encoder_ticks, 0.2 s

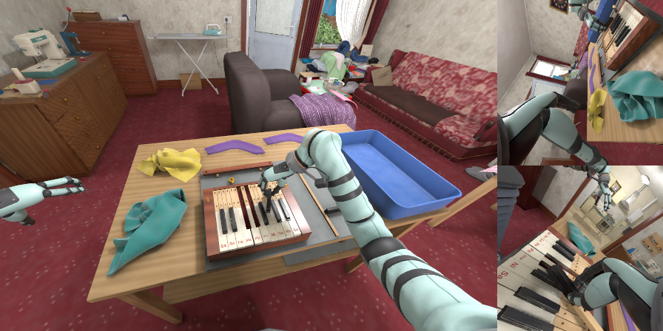R joints 41 32 -5 106 114 -122 7, 484 -165 120, 0 4 -100, 23 97 4, 6, tips 14 31 104, 19 50 106, 4 48 106. L joints 8 72 17 129 93 -66 -3, 467 327 214, 49 10 -87, -58 78 -24, 81, tips 13 10 103, 18 -89 104, 3 -90 105. Torso joints 202. Base. Head -12 33. Camera 172 -18 548, 71 -17 -69, -20 -98 4
2516,2412,1994,3255,3342,657,2127,6,14,31,104,19,50,106,4,48,106,2136,2869,2242,3515,3102,1299,2009,81,13,10,103,18,-89,104,3,-90,105,202,0,0,2048,1912,2429

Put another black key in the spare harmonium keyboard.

2558,2379,1937,3220,3402,625,2077,0,13,41,101,19,47,105,4,42,104,2135,2870,2244,3515,3104,1299,2009,81,13,10,103,18,-89,104,3,-89,105,202,0,0,2048,1913,2429
